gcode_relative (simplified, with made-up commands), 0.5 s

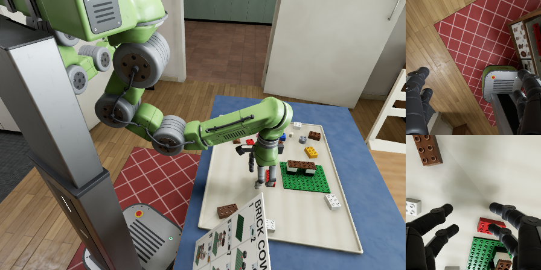R 250 -494 947, 0 -1 -100, 75 66 0, 54, tips 18 -38 147, 18 32 147, -18 31 147, -18 -32 147. L 490 358 997, 0 0 -100, 0 -100 0, 126, tips 18 74 147, 18 -74 147, -18 -74 147, -18 74 147. Base. Camera -299 -654 1580, 62 44 -65, 59 -81 1

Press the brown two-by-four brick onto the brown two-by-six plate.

T1 G91 G1 X-79.7 Y15.1 Z-7.5 A0.0 B-0.3 C5.6 S47.4
T1 M100 (thumb) 0.0 4.0 0.3
T1 M100 (index) 0.0 6.8 1.3
T1 M100 (middle) 0.0 7.0 1.5
T1 M100 (ring) 0.0 -7.0 1.5
